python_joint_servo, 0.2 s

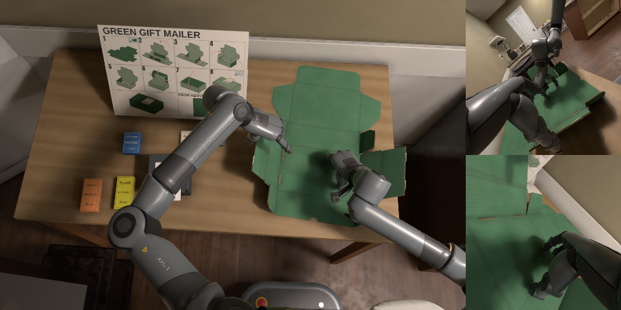R joints 20 38 -51 114 13 -67 49, 514 -71 18, 0 1 -100, 96 28 0, 44, tips 17 5 123, 27 88 125, 6 44 75, -13 40 66. L joints 50 59 -43 97 114 -73 -60, 546 132 160, -2 -14 -99, 13 98 -14, 68, tips 17 11 122, 29 -103 124, 6 -44 75, -13 -40 67. Torso joints 660. Base. Camera 124 204 1213, 35 2 -94, 3 -100 -2
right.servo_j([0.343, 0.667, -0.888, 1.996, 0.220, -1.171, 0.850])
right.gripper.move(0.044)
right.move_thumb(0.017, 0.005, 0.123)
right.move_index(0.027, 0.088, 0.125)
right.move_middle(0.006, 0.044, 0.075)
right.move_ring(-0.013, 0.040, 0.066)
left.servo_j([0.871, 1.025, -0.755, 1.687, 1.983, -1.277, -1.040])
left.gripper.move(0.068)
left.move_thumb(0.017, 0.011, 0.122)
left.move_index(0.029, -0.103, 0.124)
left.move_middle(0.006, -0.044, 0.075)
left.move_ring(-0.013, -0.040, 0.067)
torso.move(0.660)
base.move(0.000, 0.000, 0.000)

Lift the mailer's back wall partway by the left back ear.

right.servo_j([0.324, 0.657, -0.906, 1.958, 0.176, -1.125, 0.863])
right.gripper.move(0.030)
right.move_thumb(0.020, 0.014, 0.124)
right.move_index(0.027, 0.091, 0.126)
right.move_ring(-0.013, 0.040, 0.067)
left.servo_j([0.878, 1.014, -0.759, 1.667, 1.983, -1.285, -1.046])
left.gripper.move(0.070)
left.move_thumb(0.017, 0.013, 0.123)
left.move_index(0.029, -0.105, 0.124)
left.move_middle(0.006, -0.044, 0.074)
torso.move(0.659)
base.move(0.000, 0.000, 0.001)
